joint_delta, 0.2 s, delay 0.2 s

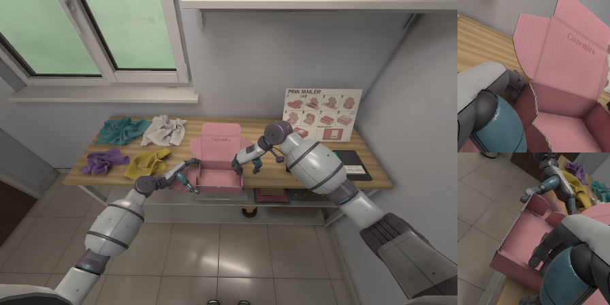R joints 44 32 -41 102 66 -81 -45, 586 -77 852, 0 -9 -100, 4 99 -9, 45, tips 21 25 153, 30 92 155, 6 89 153. L joints 11 30 -12 95 88 -42 4, 591 151 793, -2 -88 -47, -100 3 0, 119, tips 22 25 145, 30 -141 146, 6 -141 148. Torso joints 540. Base. Head 1 50. Camera 140 2 1514, 64 1 -76, 2 -100 0

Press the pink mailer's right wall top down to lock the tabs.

R507497501512490489536515t500494501i500505500m499517504 L501500500501500500501500t496505497i500494496m500494495 B500500500
